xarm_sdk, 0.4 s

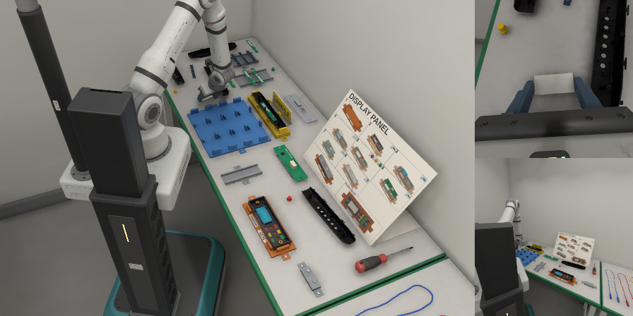R 528 -101 19, 42 41 -81, 69 -72 0, 63. Base. Camera -922 -447 1127, 70 11 -70, 15 -99 0
arm.set_servo_cartesian([528.1, -100.6, 19.1, 179.8, -35.9, 44.2])
arm.set_gripper_position(486)
base.move(0.0, 0.0, 0.0)

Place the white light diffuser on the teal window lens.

arm.set_servo_cartesian([514.7, -122.9, 54.3, 177.2, -36.1, 50.4])
arm.set_gripper_position(409)
